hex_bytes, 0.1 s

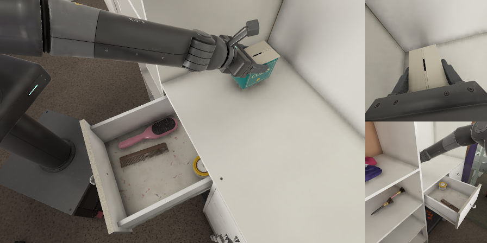R 180 440 432, 76 53 39, 45 1 -89, 72. Camera 1336, -4 88 47, 100 5 0

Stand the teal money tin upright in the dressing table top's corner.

8657D18AD8998097AD701
